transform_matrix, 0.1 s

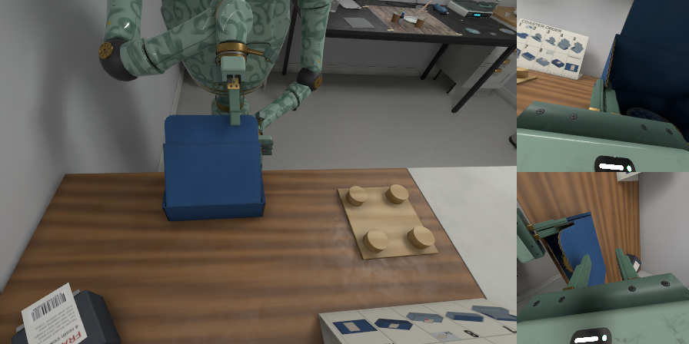R 461 49 1052, 65 8 -75, 75 7 66, 45. L 463 113 903, 97 10 22, 10 -100 1, 2. Base. Camera 875 74 1395, -61 7 -79, 0 100 8
right matrix: -0.105 0.750 0.652 0.461 0.994 0.068 0.083 0.049 0.018 0.657 -0.753 1.052; gripper: 0.045
left matrix: -0.222 0.099 0.970 0.463 -0.009 -0.995 0.099 0.113 0.975 0.013 0.221 0.903; gripper: 0.002
base: 0.000 0.000 0.000

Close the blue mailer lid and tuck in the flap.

right matrix: -0.092 0.761 0.642 0.445 0.996 0.071 0.060 0.047 0.000 0.645 -0.764 1.030
left matrix: -0.229 0.099 0.968 0.462 -0.002 -0.995 0.101 0.113 0.973 0.021 0.228 0.904; gripper: 0.000
